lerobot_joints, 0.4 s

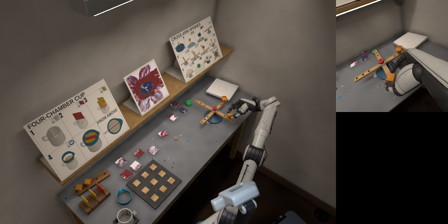R joints 61 48 43 21 99 -48, 595 -486 908, 26 69 -68, 87 -47 -13, 22, tips 21 37 176, 23 97 178, 9 63 90, -14 61 80, -31 59 73. Torso joints 256. Base. Camera -251 599 2202, 60 -39 -70, -55 -84 0
{"j1.pos": 60.7, "j2.pos": 47.8, "j3.pos": 42.6, "j4.pos": 20.7, "j5.pos": 99.1, "j6.pos": -47.7, "grip.pos": 16, "thumb_x.pos": 21.4, "thumb_y.pos": 36.8, "thumb_z.pos": 176.2, "index_x.pos": 22.5, "index_y.pos": 97.5, "index_z.pos": 177.6, "middle_x.pos": 9.5, "middle_y.pos": 63.4, "middle_z.pos": 90.5, "ring_x.pos": -14.1, "ring_y.pos": 60.8, "ring_z.pos": 80.2, "little_x.pos": -31.4, "little_y.pos": 59.5, "little_z.pos": 72.8, "t1.pos": 256.0, "forward.pos": 0.0, "left.pos": 0.0, "turn_left.pos": 0.0}

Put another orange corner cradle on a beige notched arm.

{"j1.pos": 60.7, "j2.pos": 47.5, "j3.pos": 42.9, "j4.pos": 20.7, "j5.pos": 99.1, "j6.pos": -47.7, "grip.pos": 18, "thumb_x.pos": 21.5, "thumb_y.pos": 34.2, "thumb_z.pos": 176.2, "index_x.pos": 21.6, "index_y.pos": 98.4, "index_z.pos": 177.7, "middle_x.pos": 8.5, "middle_y.pos": 60.8, "middle_z.pos": 101.7, "ring_x.pos": -14.0, "ring_y.pos": 58.7, "ring_z.pos": 89.8, "little_x.pos": -30.1, "little_y.pos": 56.1, "little_z.pos": 83.9, "t1.pos": 256.0, "forward.pos": 0.0, "left.pos": 0.0, "turn_left.pos": 0.0}
